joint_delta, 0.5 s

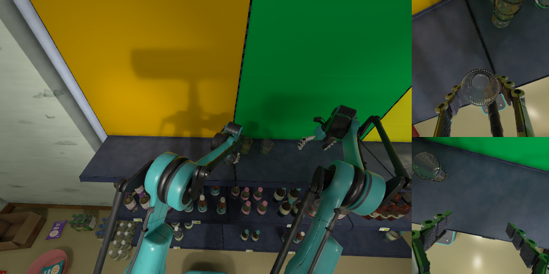R joints 32 50 98 5 81 -32, 672 -545 158, 17 0 -98, 1 -100 0, 116. L joints -26 42 118 -3 81 17, 636 -105 88, 17 -2 -99, -17 -99 -1, 67. Torso joints 486. Camera 60 -1 799, 73 3 -68, 4 -100 0

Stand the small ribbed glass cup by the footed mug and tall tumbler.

R500499500500500500500 L395634393486504605490
